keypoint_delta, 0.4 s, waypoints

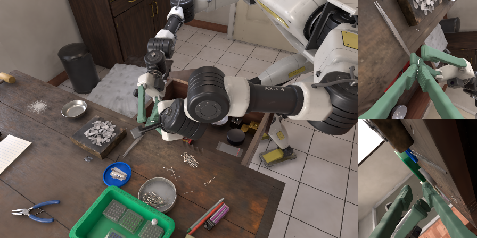R -134 564 542, -9 21 -97, 53 84 13, 20. L -98 545 521, -38 67 64, -11 -72 69, 1. Camera 762, -4 72 69, 100 5 0

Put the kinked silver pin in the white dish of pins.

R506498495491496501494495497 L500500488499487509504483520
